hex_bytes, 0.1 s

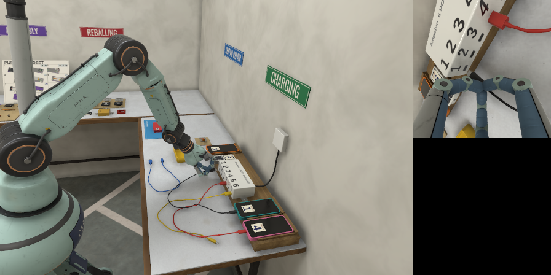R 44 656 944, 59 79 15, -77 61 -18, 1, tips 0 -7 132, 8 4 133, -9 4 133. Base. Camera 708, 2 46 89, 100 -5 0

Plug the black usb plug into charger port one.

8037E9811800800800FF2800800800800800800800800800800800800
